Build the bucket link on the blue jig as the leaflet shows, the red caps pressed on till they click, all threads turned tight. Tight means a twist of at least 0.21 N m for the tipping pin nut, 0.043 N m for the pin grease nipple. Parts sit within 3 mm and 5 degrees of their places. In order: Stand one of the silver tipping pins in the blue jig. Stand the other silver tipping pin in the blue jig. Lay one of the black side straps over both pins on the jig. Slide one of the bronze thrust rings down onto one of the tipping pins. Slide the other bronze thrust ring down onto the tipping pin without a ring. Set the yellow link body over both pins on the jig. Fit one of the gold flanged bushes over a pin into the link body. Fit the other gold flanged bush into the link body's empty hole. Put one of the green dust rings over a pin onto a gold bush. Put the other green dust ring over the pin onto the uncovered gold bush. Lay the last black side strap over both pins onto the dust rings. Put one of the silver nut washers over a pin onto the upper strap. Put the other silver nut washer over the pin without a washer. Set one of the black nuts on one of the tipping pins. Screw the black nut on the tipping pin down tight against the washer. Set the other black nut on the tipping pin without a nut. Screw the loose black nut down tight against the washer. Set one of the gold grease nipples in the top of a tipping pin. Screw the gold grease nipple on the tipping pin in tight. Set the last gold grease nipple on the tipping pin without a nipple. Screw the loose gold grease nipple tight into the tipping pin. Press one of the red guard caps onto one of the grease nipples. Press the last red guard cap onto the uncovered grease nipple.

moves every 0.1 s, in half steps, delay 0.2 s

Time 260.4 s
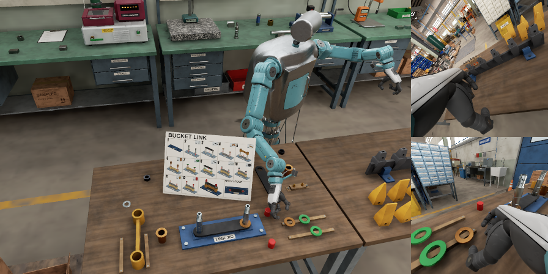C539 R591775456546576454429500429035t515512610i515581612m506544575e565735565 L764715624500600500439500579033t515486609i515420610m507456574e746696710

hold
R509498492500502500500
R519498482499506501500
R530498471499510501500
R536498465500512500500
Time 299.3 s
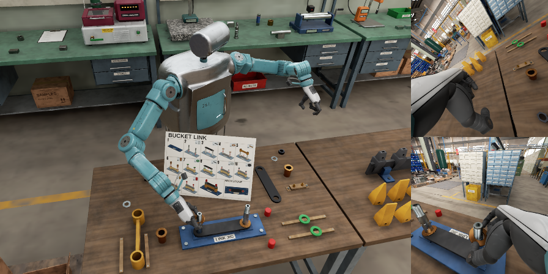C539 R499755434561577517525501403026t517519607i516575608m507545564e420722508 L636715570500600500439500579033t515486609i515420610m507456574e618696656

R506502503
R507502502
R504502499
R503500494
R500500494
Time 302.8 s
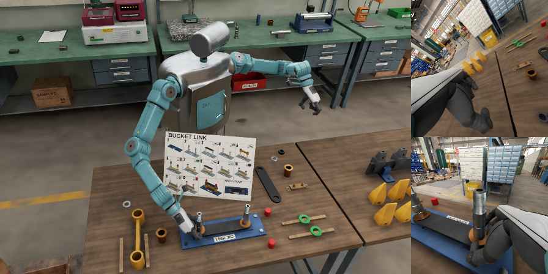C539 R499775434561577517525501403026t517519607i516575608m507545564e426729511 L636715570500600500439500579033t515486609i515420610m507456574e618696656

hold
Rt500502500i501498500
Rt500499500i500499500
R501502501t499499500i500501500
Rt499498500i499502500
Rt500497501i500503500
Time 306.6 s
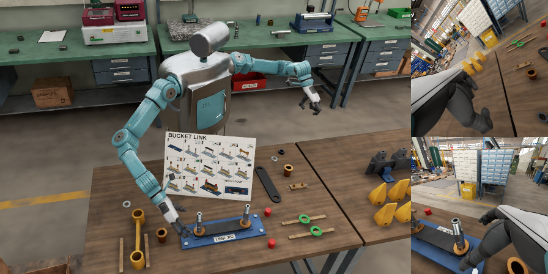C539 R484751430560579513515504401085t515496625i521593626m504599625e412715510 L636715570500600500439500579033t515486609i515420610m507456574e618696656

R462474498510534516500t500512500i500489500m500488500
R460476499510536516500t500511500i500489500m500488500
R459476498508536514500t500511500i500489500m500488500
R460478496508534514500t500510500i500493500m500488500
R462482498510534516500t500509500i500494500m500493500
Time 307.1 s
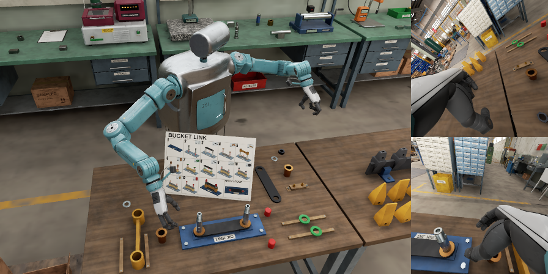C539 R473744429551586502483512402051t515513625i521577626m504580626e406706510 L636715570500600500439500579033t515486609i515420610m507456574e618696656

R462484498510536516500t500503500i500496500m500495500
R460490496511536514500t500503500m500497500
R460492496510534513500t500501499i500497499
R460496496508534514500t500506499i500495499m500497499
R460500496510534516500t500501500i500499500m500499500
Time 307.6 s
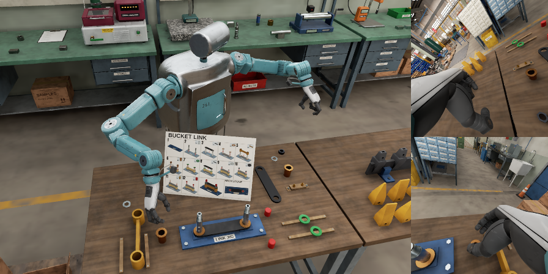C539 R462741428540592495452516414035t515521625i521570625m504571625e406701507 L636715570500600500439500579033t515486609i515420610m507456574e618696656

R462504498510534516500t500504500i500498500m500499500
R463508496510534516500t500499500i500503500m500501500
R462512495510536516500
R463514496510536516500
R463518496508534514500
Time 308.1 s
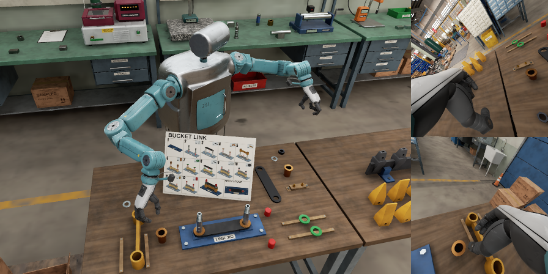C539 R451742427525597493425514435031t515524624i521570625m504570625e412702503 L636715570500600500439500579033t515486609i515420610m507456574e618696656

R462522495508534514500
R460524496510534516500
R462524495510534516500
R462522495510534516500
R462524495508534514500
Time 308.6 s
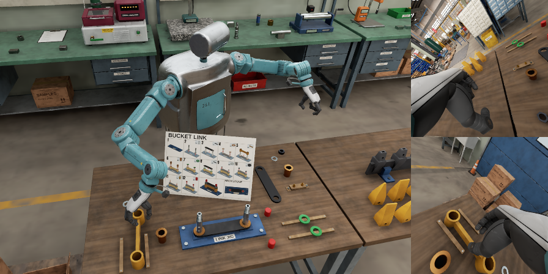C539 R441748426510599496408508463033t515523624i521571625m504571625e420707499 L636715570500600500439500579033t515486609i515420610m507456574e618696656

R469536496507528513500
R477546497504520510500
R487544498503512506500
R496532498
R500518500
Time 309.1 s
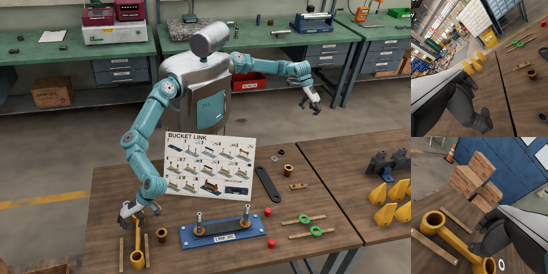C539 R433757426500600501401501484033t515523624i521571625m504571625e429710497 L636715570500600500439500579033t515486609i515420610m507456574e618696656

hold
hold
hold
hold
R508514500
R514530500
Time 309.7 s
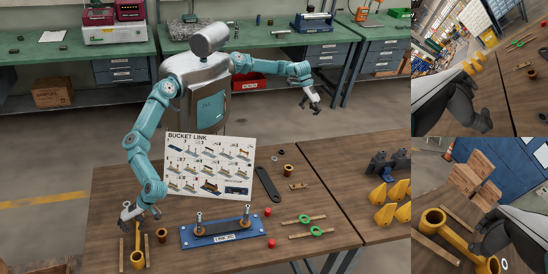C539 R433760426500600500401500485033t515523624i521571625m504571625e429711497 L636715570500600500439500579033t515486609i515420610m507456574e618696656

R514544500499498501500
R506546500t500502500i500499500m500498500
R503540500t500504500i500497500m500496500
R500530500m500496500
R500524500t500504500i500496500m500496500
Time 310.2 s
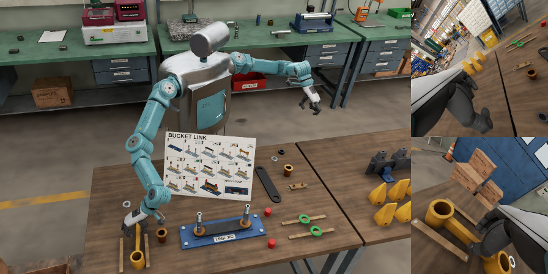C539 R435769426499600500401499484030t516524624i521570625m504569625e433715498 L636715570500600500439500579033t515486609i515420610m507456574e618696656

R500520500t500503500i500497500m500496500
R500520500t500503500i500496500
R500520500t500507498i500496499m500498499
R500522500t499500500i500499500m500499500
R500522500t500507498i500496499m500497499
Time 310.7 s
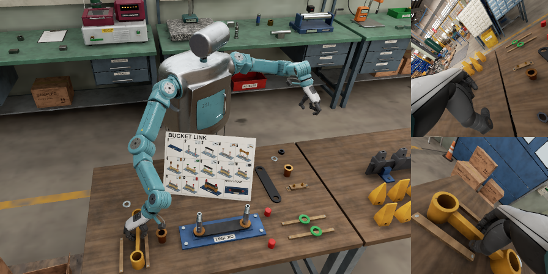C539 R435775426500600500401500484019t516530624i521564625m504564625e435717498 L636715570500600500439500579033t515486609i515420610m507456574e618696656

R500522500t502517495i500489497m500494498
R500518500t503527490i499483494m500491497
R497512500t502520492i500488496m500494498
Rt499493502i500506502m500505502
Rt500499501i501502501m500502501
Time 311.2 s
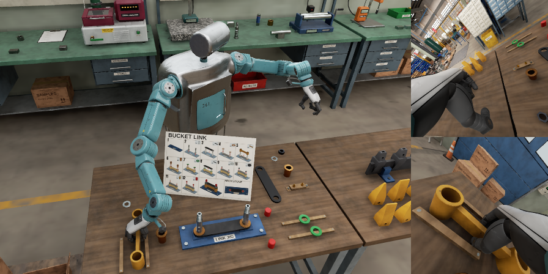C539 R436779426500600500401500484009t515536622i520559624m504560624e437718498 L636715570500600500439500579033t515486609i515420610m507456574e618696656

R497508500t502515495i499491497m501496499
Rt504530486i499481492m501489496
Rt505535482i499479490m501488495
R496508501500500497500i499478490m500489495
R494506500503500486500m500489495
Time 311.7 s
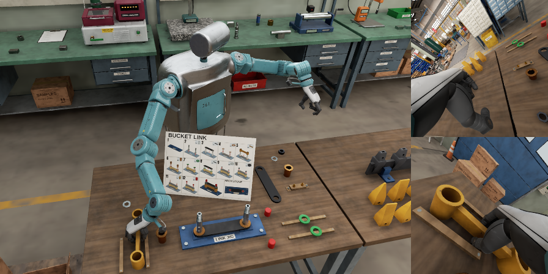C539 R436779426500600499401500484008t515536622i521559624m505559624e437718498 L636715570500600500439500579033t515486609i515420610m507456574e618696656

R493504498506500475500
R493504498506500466500t504534482i497480491
R494502497506500463500
R496502498506500463500t504532483i497479490m500491496e477484499
R497500500506498466500t504524488i498481492
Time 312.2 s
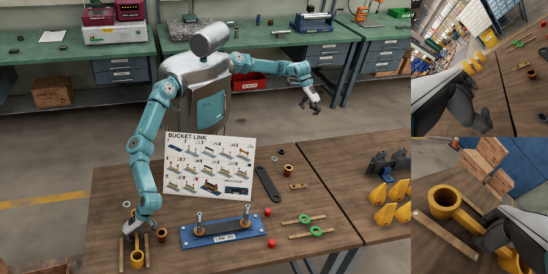C539 R435779426522598503404522485000t516545619i521555622m505553622e432717499 L636715570500600500439500579033t515486609i515420610m507456574e618696656

R501498501505498479500
hold
R506498497
hold
hold
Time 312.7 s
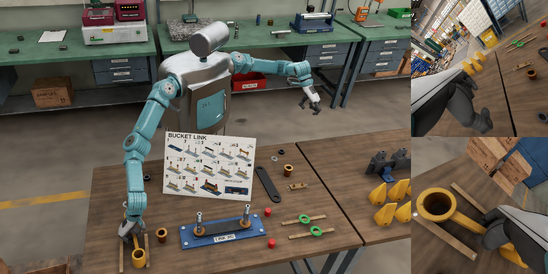C539 R434779426537593506408537486000t515546620i524553622m504552622e429714499 L636715570500600500439500579033t515486609i515420610m507456574e618695656

R506484497t504519490i496487494m500496498
R506466497t503514493i496489496m500497499
R503436497t503511495i496490496m500498499
R499406499t502508497i496490497m500498500
R499380501497498500500t503507497i497490496
R508378506500494500500t503506498m500499500
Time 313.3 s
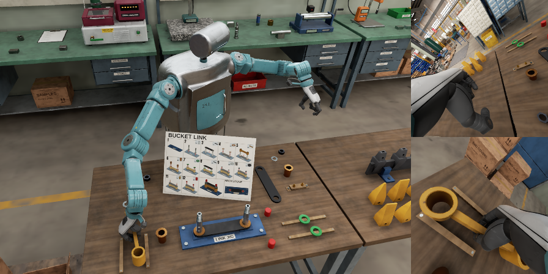C539 R435770426537593506408538486000t515545621i522556624m504554623e426712499 L636714570500600500439500579033t515486609i515420610m507456574e618695656

R531394518500484500500t503505498m500498499
R552416531500472500500i499490496
R566434540503464500500t502505498
R570442541503462500500t501505498i500489496e490484498
R574448540503462500500t500504499e490472496
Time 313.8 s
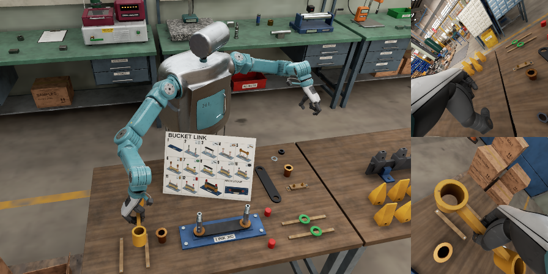C539 R445747431535593513412538470000t517544621i520557624m504555624e421706499 L636715570500600500439500579033t515486609i515420610m507456574e618695656

R573450538503462500500i500490496e492460491
R573452538503462500500e502462487
R574458534503462500500e514476486
R576462527503462500500e530488482
R577466520504462499500m501496497e536492482
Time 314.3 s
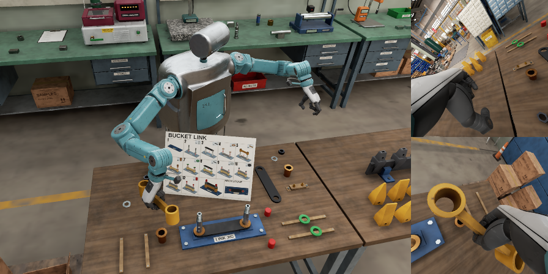C539 R464737441528592526428538442000t515543622i521556624m504556625e420699497 L636714570500600500439500579033t515486609i515420610m507456574e618696656

R579470516501462499500e539486480
R579476510501462499500e547492480
R580480506503462500500t501504499e557500481
R581484500503464500500e565502482
R582490496500464500500e565500484
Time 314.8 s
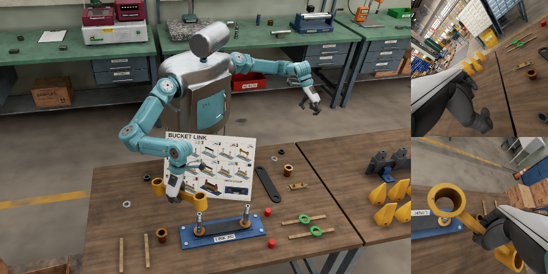C539 R484732445518591536452540422000t515543622i521556624m505557624e432698491 L636715570500600500439500579033t515486609i515420610m507456574e618696656

R581494492500462500500e568498487
R582496488500462500500m500495498e575496489
R584498483500462500500e578494495
R584502483500464500500e581490498
R581502483500464500500t501503498e581484500
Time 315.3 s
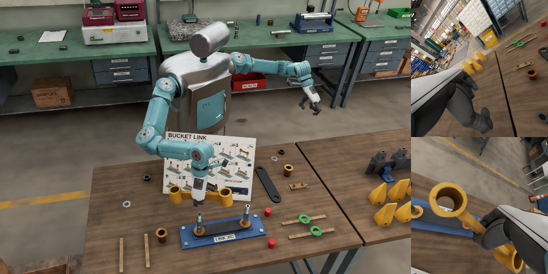C539 R505733442504591542481542411000t516543622i521557624m505557624e452698488 L636715570500600500439500579033t515486609i515420610m507456574e618696656

R570500486500470500500e573482504
R558496489499474499500m500495497e561482506
R540494492499482499500t501503499e545486507
R526494495497488500500t501504499m500494497e530490505
R513492496e513492505
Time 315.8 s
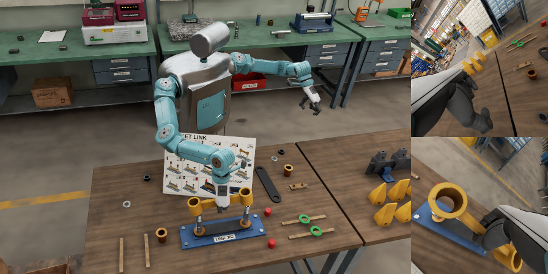C539 R521736439494590543504544410000t516543621i521556624m505556624e470694488 L636715570500600500439500579033t515486609i515420610m507456574e618696656

Re504496502
hold
hold
R501490501
hold
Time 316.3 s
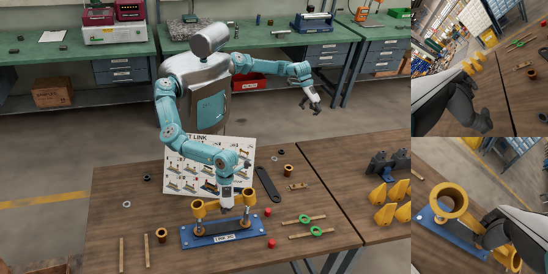C539 R523736438493590543506543410000t516543622i521556624m505556625e472694489 L636715570500600500439500579033t515486609i515420610m507456574e618696656

Rm500493496
R500488503
hold
hold
hold
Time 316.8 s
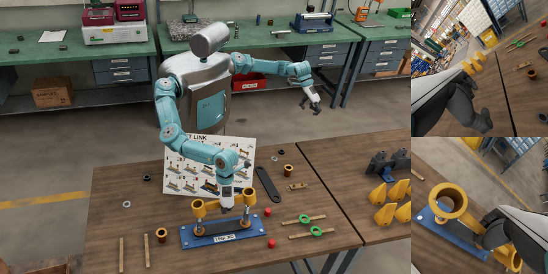C539 R523736439493590542506543410000t516543622i521556624m505556624e471694489 L636715570500600500439500579033t515486609i515420610m507456574e618696656

R500490500t501503499
Re494484497
Re492476494
Re492472494
Re493472496
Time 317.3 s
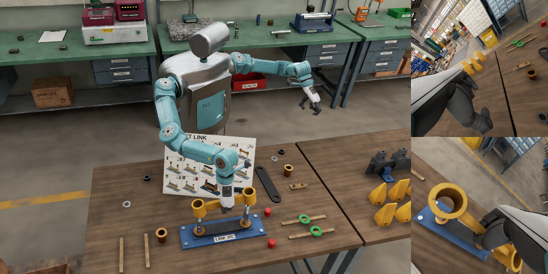C539 R523736439493590542506543410000t516543622i521556624m505556624e470692488 L636715570500600500439500579033t515486609i515420610m507456574e618696656

Re493470496
Re493472496
hold
hold
hold
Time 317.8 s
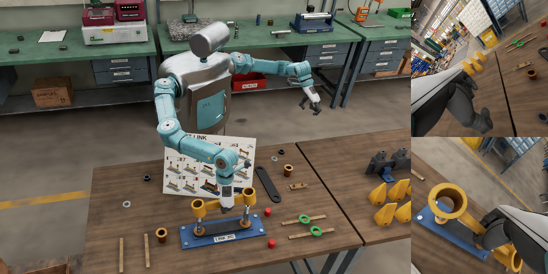C539 R523736439493590543506543410000t516543622i521556624m505556624e469686487 L636715570500600500439500579033t515486609i515420610m507456574e618696656

Rm500493496
hold
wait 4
R501496501498498507500
R503504506498496513500m500492496
R505516511498494521500
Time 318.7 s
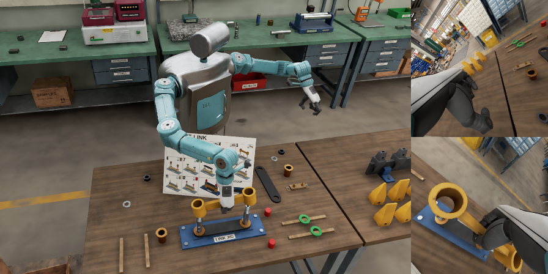C539 R523736439492590543506543410000t516543622i521556624m505556624e470686487 L636715570500600500439500579033t515486609i515420610m507456574e618696656

R504524513498492524500
R505526509497494517500t500503499
R501528504
R501536501
R500544500499500501500
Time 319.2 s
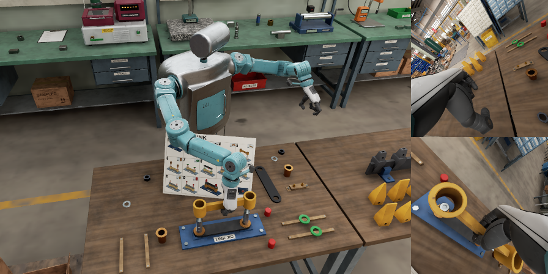C539 R524743441476588541504543410000t516543622i521556624m505555624e477689489 L636715570500600500439500579033t515486609i515420610m507456574e618696656

R500546500
R500548500
R500548500
R500548500
R501542501
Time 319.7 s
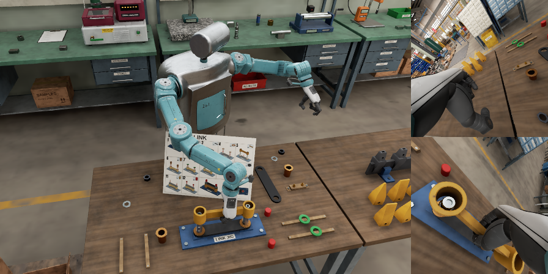C539 R523757441476588541503543410000t516543622i521556624m505555624e480696491 L636715570500600500439500579033t515486609i515420610m507456574e618696656

R503534500
R501522499
R500512500
R500502500
R501494499
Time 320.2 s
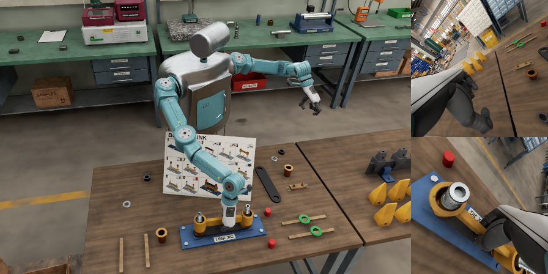C539 R523769441476588541503543410000t516543622i521556623m505555624e483701494 L636715570500600500439500579033t515486609i515420610m507456574e618696656

hold
hold
hold
hold
hold
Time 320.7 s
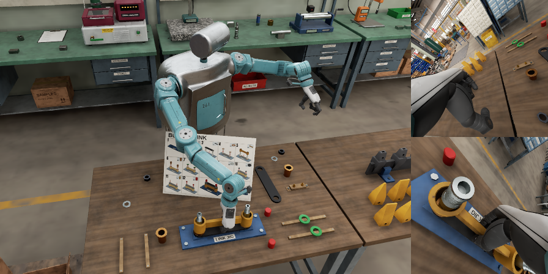C539 R523770441476588541503543410000t516543622i521556623m505555624e483701494 L636715570500600500439500579033t515486609i515420610m507456574e618696656

R501490499
Rm500493496
R501490499
hold
Rt499504499
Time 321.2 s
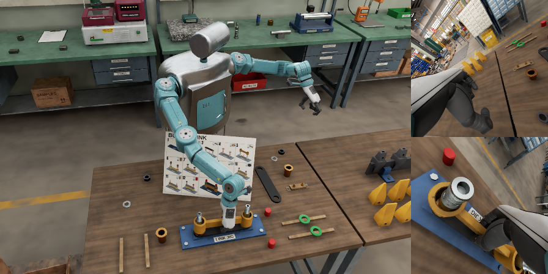C539 R523770441476588541503543410000t516543622i521556623m505555624e484701494 L636715570500600500439500579033t515486609i515420610m507456574e618696656

hold
R501490499499498499500
R499492499502496496500t500504499i499490497
R499494499
R499498499500498497500
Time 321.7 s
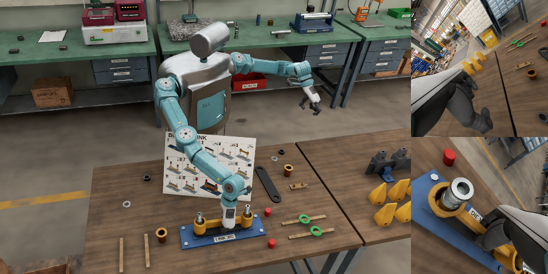C539 R523770441476588541505544410000t515543622i521556624m505555624e483701494 L636715570500600500439500579033t515486609i515420610m507456574e618696656

R500500500
R500502500i500492497
R501504501t501505498
hold
Rt501506498
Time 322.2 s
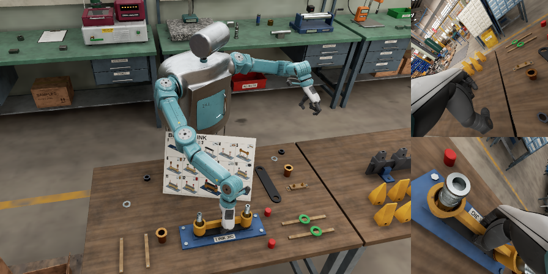C539 R523771440477588541506544410000t515542622i521553623m505553623e483701494 L636715570500600500439500579033t515486609i515420610m507456574e618696656

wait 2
R500506506500500500500t500503499i500497499m500497498
R500504506t500500499i500499500m500499500
R501502504t500499500i500501500m500501500
R501500504t500499500i500502501m500502500
R501496501t500498500i500503501m500503500
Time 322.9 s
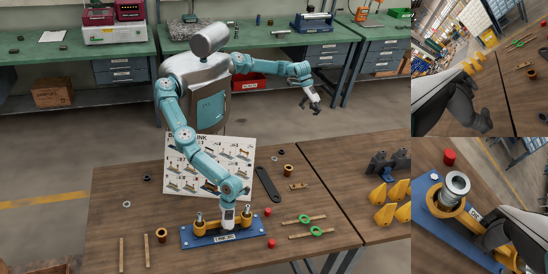C539 R523771440478588541506543410000t515541622i521553622m505553623e483702494 L636715570500600500439500579033t515486609i515420610m507456574e618696656

R501494499t500497500i500504501m500503500
R500488494t500489501i500513502m500511500
R502480490t500483501i500520502m500516500
R500474492t500487502i499521502m499516501
R500472494i499517501m499511500
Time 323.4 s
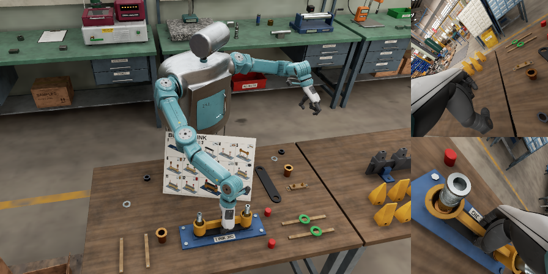C539 R523770440477588542507544410014t515533623i521561624m505564625e484700494 L636715570500600500439500579033t515486609i515420610m507456574e618696656

R497484500i500502501m499503501
Ri500494500m500497500e499490496
Rm500495500
Rt500499500m500496500
hold
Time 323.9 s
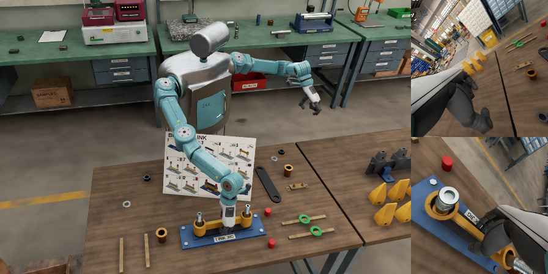C539 R523765439477588541506544410036t515523625i521574625m504574625e483698493 L636715570500600500439500579033t515486609i515420610m507456574e618695656

hold
hold
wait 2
R500502497
hold
hold
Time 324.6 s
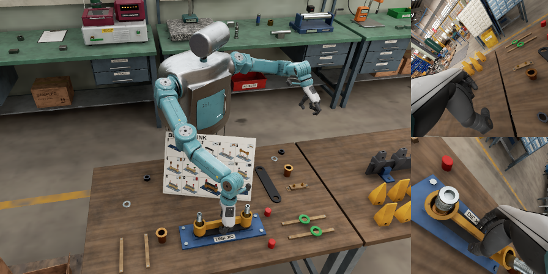C539 R523766439477588541506544410035t515522625i521572625m504571625e484698493 L636715570500600500439500579033t515486609i515420610m507456574e618696656

R501500501
hold
hold
R499500499499496493500t501499500i500501500m500501500
R499500499498494483500
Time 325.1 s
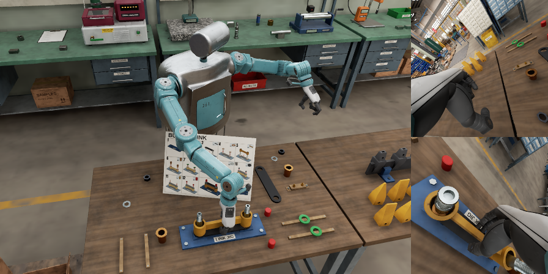C539 R523766439477588541506544410035t515522625i521572625m504571625e484698494 L636715570500600500439500579033t515486609i515420610m507456574e618696656

R497502497496492476500
R499502499496490476500
R500508500496492482500
R501516501499496490500t500504500i500498500m500497500
R500518500t500506500i500496500m500495500
